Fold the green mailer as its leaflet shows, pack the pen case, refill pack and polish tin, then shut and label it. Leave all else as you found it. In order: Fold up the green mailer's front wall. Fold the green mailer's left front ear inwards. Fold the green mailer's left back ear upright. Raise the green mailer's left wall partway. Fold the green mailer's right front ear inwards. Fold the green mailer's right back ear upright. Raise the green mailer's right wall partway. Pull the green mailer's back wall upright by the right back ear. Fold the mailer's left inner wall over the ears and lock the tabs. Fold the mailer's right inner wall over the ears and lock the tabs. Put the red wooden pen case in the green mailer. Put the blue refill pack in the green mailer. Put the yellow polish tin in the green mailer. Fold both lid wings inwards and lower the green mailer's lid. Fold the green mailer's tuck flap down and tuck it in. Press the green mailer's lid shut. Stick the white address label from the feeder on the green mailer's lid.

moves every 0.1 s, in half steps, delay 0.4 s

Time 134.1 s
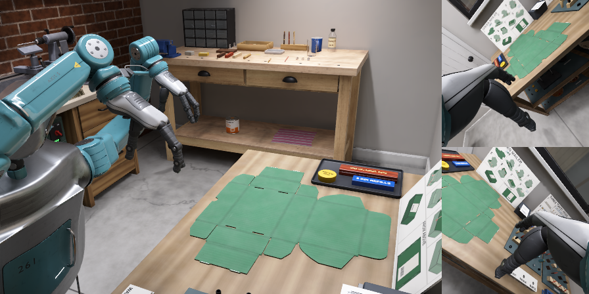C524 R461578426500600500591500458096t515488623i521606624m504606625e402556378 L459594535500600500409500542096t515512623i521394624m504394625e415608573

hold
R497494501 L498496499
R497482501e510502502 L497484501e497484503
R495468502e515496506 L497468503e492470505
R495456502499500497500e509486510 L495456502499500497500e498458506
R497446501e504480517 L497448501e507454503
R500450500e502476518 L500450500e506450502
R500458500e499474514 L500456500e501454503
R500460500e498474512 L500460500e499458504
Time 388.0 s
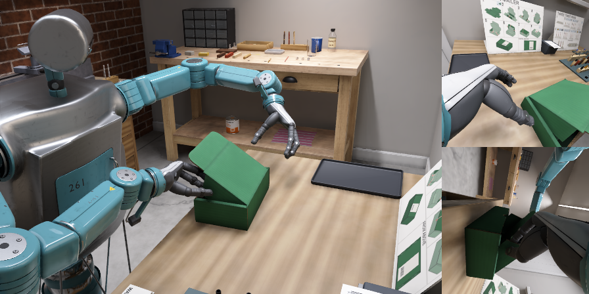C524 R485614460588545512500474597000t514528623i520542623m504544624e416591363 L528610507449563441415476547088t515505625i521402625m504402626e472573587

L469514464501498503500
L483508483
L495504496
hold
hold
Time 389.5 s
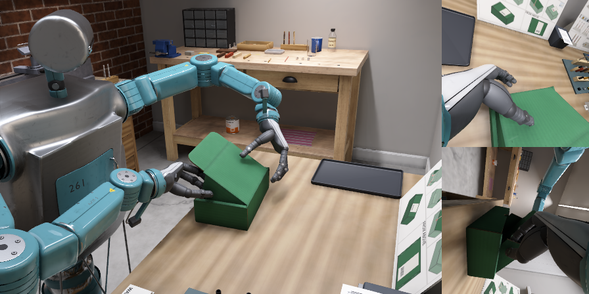C524 R485614459588546513500474596004t514527623i521545623m504547624e416592363 L518613486440548436422445531088t515505625i521402625m504402626e479569579

R473486476515476495500t501505501 Lt500500499
R473492453515478495500t501505500
R474500430510482495500t500505500
R476500424507488503500t500503500
R475480458507494526500 Lt499500500
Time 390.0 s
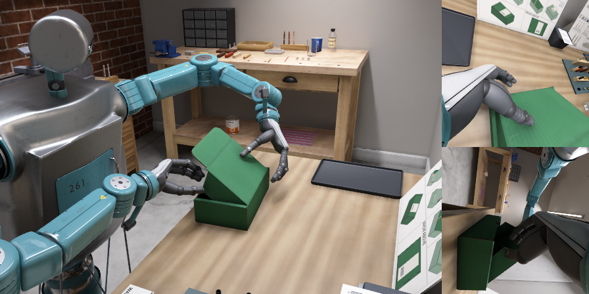C524 R478610460586541530485465592024t515524624i521564625m504562625e410593359 L518613486440548436422445531088t515505625i521402625m504402626e479569579

R474460501507496554500 L500500500
R476450518506498567500
R476450518505500569500
R476452518506498567500
R478452519508498568500
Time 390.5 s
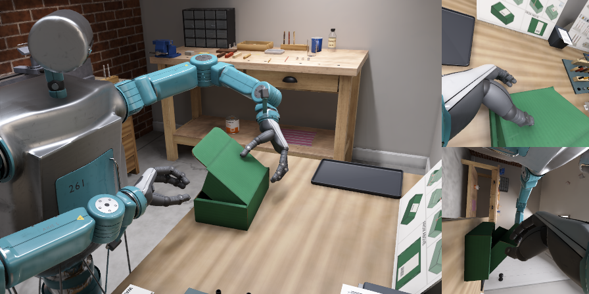C524 R470607446577546544479454586020t515529624i521564625m504564625e394587350 L518613486440548436422445531088t516505624i521402625m504402626e479569579

R479452522508498568500
R482454523506498567500
R492464531506498567500
R507472542507498569500e549456568 Lt499500501
R525484553507498569500
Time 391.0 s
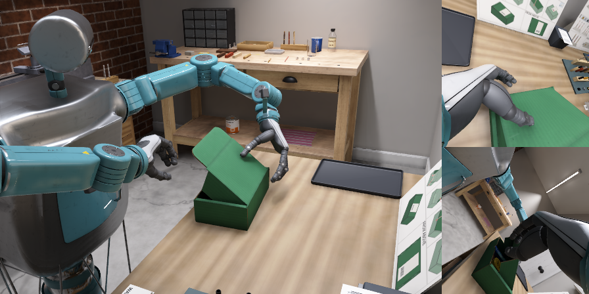C524 R462595452535580550511444582020t515529624i521564625m504564625e399549358 L518613486440548436422445531088t515505624i521402625m504402626e479569579

R537494564508498568500 Lt498500500
R543498571508498568500e589524573
R544498573507500565500e587550558
R546502580506500552500e578562552
R548506592506500534500e571564560
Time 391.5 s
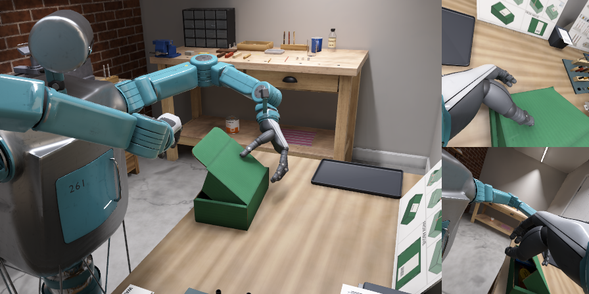C524 R462588463480581555542456579020t515529624i521564625m504564625e409530377 L518613486440548436422445531088t515505625i521402625m504402626e479569579

R548510598504502519500e562560567 Lt499500500
R544508592e548552564
R527504558e528534539
R512502520
R502500501
